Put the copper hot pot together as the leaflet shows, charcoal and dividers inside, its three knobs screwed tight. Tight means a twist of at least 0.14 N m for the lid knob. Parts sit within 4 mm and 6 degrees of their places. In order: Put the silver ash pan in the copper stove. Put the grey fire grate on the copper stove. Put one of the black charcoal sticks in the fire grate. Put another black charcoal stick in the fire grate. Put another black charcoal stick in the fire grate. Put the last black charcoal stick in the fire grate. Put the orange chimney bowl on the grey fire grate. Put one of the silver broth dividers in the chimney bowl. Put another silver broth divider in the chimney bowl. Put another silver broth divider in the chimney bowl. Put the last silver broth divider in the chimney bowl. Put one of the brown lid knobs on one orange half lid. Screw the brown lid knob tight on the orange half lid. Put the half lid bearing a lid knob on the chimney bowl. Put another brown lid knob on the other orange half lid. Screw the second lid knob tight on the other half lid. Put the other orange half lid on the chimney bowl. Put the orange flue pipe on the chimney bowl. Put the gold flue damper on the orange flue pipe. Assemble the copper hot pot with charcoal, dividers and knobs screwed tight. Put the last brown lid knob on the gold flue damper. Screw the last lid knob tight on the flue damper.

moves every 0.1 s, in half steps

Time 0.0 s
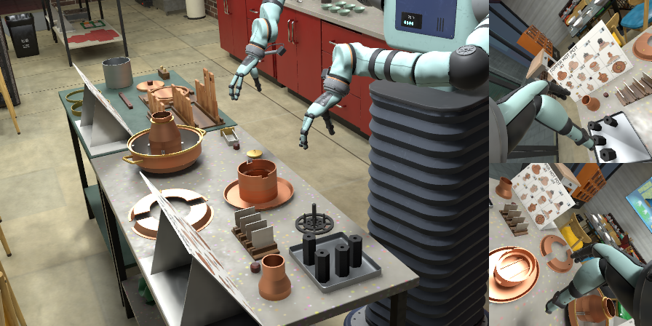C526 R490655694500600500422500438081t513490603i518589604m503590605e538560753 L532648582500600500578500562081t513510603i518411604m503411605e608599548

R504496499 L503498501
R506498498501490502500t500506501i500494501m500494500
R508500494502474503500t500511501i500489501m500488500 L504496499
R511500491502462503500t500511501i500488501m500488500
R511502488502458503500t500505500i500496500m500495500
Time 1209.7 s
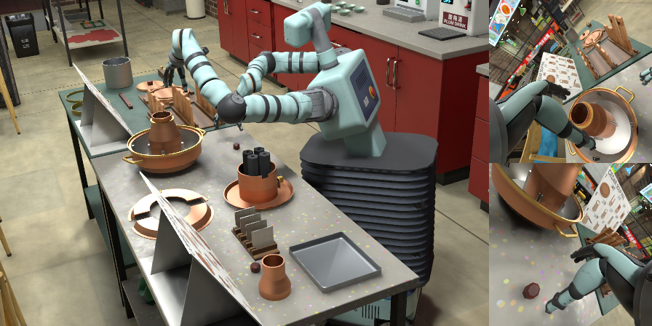C526 R469714769500600500405500532081t513489603i518589604m504590605e512672834 L430659733501600501564500424081t513511603i518411604m503410606e479656666

B504496500
B513487501
B521478502
B524475501
B520479501
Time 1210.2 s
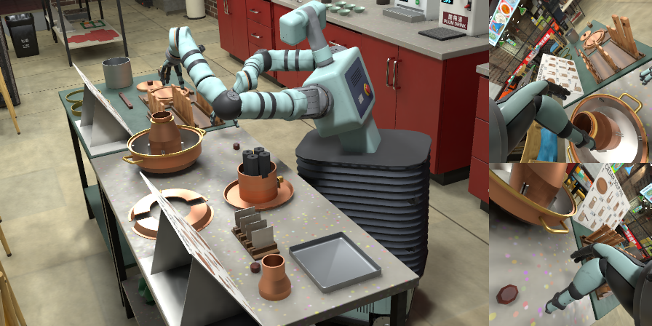C526 R465714780500600500405500532081t513489603i518589604m504590605e507672845 L426659744501600500565500424081t513511603i518411604m503410606e475656676

B511489501
hold
hold
hold
hold
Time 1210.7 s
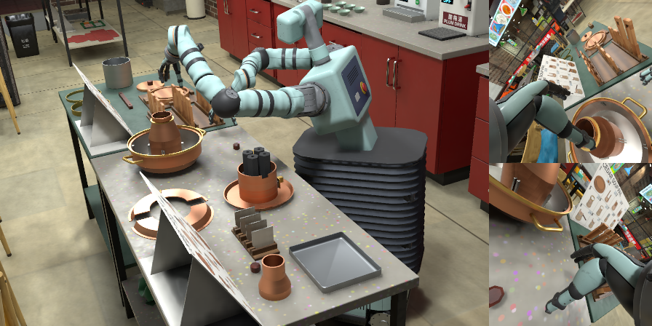C526 R464714781500600500405500532081t513489603i518589604m504590605e505672847 L425658746500600501565501424081t513511603i518411604m503410606e474655679

hold
hold
hold
hold
hold
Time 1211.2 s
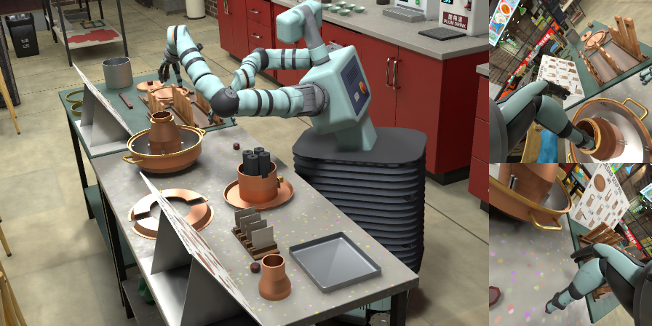C526 R463714782500600500405500532081t513489603i518589604m504590605e505672847 L425659747500600501565500424081t513511603i518411604m503410606e474656679

hold
hold
hold
hold
hold
hold
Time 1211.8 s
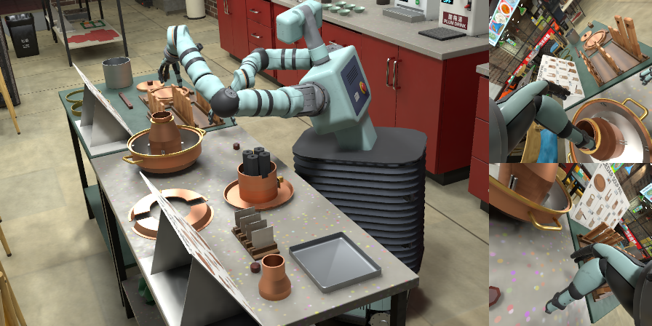C526 R463714782500600500405500532081t513489603i518589604m504590605e505672847 L425659747501600501565500424081t513511603i518411604m503410606e474656679

hold
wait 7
B494506500
B483515499
B475523499
B475524499
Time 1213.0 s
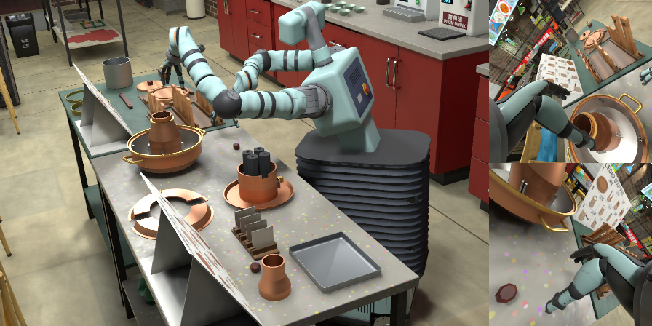C526 R467714775500600499405500532081t513489603i518589604m504590605e509672839 L428659740501600500565500424081t513511603i518411604m503410606e478655671

B482517499
B492507500
hold
hold
hold
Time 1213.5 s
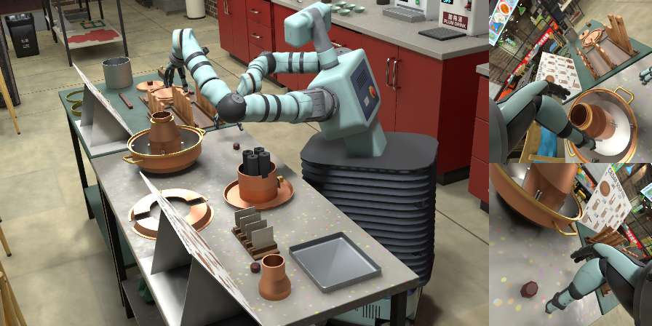C526 R469715770500600499405501532081t513489603i518589604m504590605e512673835 L430659735501600500565499424081t513511603i518411604m503410606e480656666

hold
hold
hold
hold
hold
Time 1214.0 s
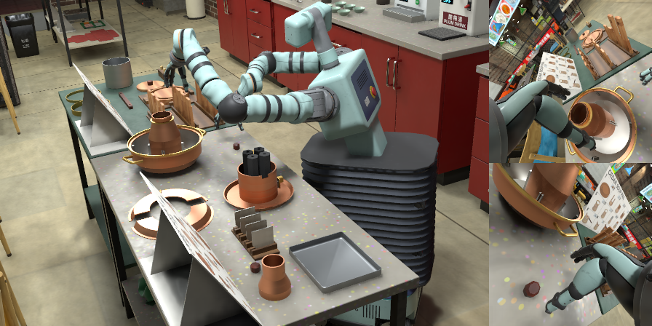C526 R470714769500600500405500532081t513489603i518589604m504590605e512672834 L431659734501600500565500424081t513511603i518411604m503410606e480656666

hold
hold
hold
hold
B502497500
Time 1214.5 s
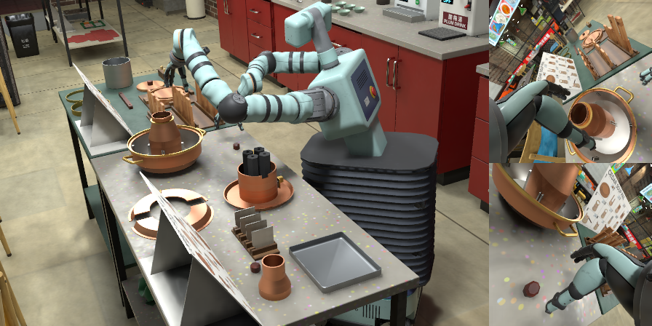C526 R470714769500600500405500532081t513489603i518589604m504590605e512672834 L431659734501600501565500424081t513511603i518411604m503410606e480656666

B510489499
B520480498
B524476497
B521479497
B512488499
